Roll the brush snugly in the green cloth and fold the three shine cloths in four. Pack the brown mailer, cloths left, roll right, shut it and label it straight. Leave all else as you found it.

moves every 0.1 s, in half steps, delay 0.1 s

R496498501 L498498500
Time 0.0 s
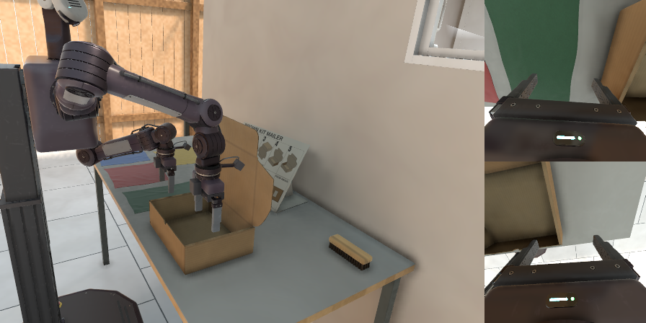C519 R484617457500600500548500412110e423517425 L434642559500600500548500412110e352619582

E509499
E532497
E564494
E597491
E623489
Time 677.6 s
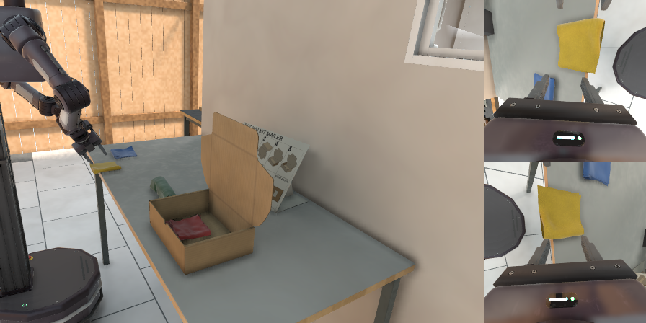C519 R339643629528580553570445547063e362553535 L323640658561579511432559457063e214566685

R483496482525498479500 L480514465514498483500
R477504488522500476500e455546503 L480518466514498478504
R468516492520500472500 L479526468516498475500
R463528494517500473504e430564517 L477532467516500475500
R462536498519500474500e416562512 L480534469516500475500
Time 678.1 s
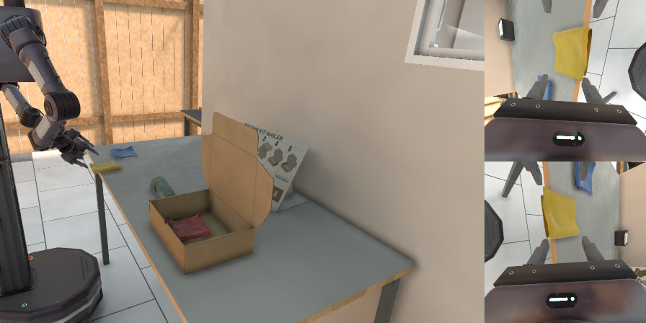C519 R332646625542560568554423535070e349565536 L317646648575562522446577466067e213568674

R466536500515502476500e414552508 L485532476515500476500e513514450
R478522499508502486500e443530505 L492520485510500485500e499502452
R494508499503500495500 L496506495503500495503e483488455
Le477482458
Le478482456
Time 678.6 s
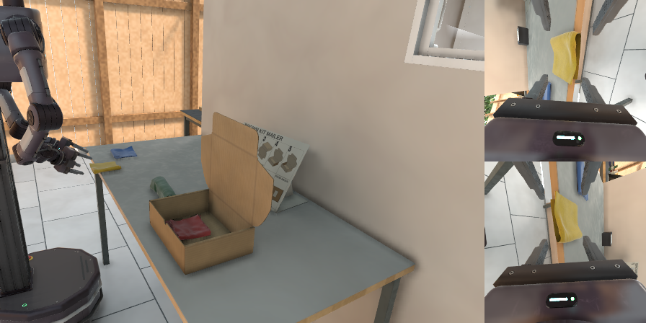C519 R327651625549550572544415528070e337572537 L315651645582551526456585472070e212568661

Le482482454
R497504501502500496503 L500504500502500496500e491488457
R494518503508500489500e459520510 L497518496508500489500e513504466
R492528507512500482500e432528516 L498528495512500482500e530518473
R495528509514500478500e429528523 L505526498514500478500e541522474
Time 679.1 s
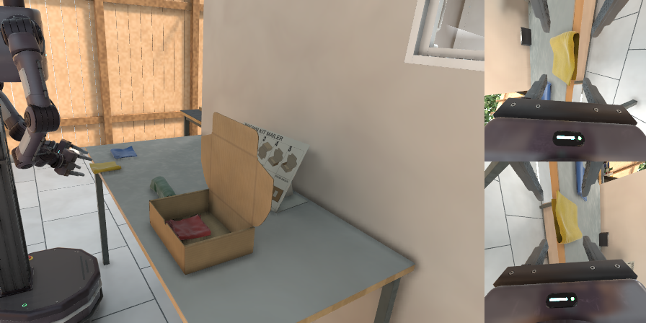C519 R327655626553542574537410524071e329575539 L315654644585543529463590476070e213567650

R505524512513500480500e433524528 L512524502513500480500e545522472
R511522513512500482500e438520530 L515524506512500482500e547522475
R514522512509500482500e439518538 L517522507509500482500
R516520513509502484500e440516545 L519520510509500484500
R513516509507502488500e448512542 L518516509508500489500
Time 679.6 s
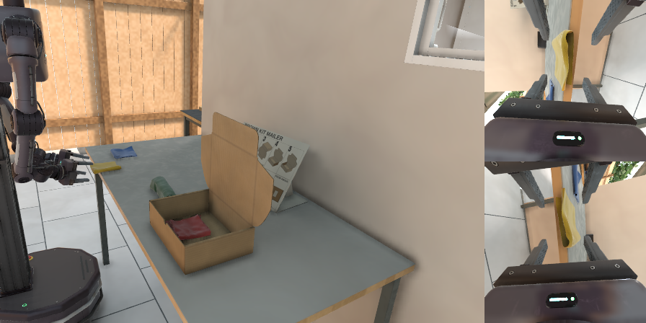C519 R330661629559523578521403513073e312581549 L320660646592524532480597487070e227573644

R504510505
R502502501501500498500 L500502500501500498500
L498500499
hold
hold
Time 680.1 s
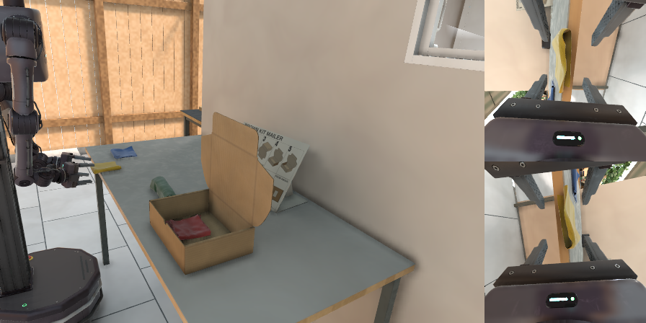C519 R331662630559520578518402511073e308582552 L321662646592520533482598489070e230575643

hold
R501502503 L498500504
hold
L499500502
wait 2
R506496506501500498500 L507498504502500496500
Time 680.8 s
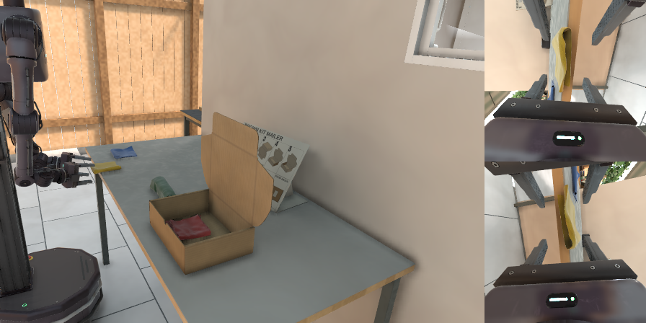C519 R331662630559520578518402511073e308582553 L321662647592521533482598489070e230575643

R515494510503500495497 L513496509503500495500
R519492515504500493500 L518494512504500493500
R519492515505500491500e489502517 L519494515506502494500
R518492512505500491500e487502516 L519494515506502494500
R512494511505500496500e491500513 L515496510504500493500
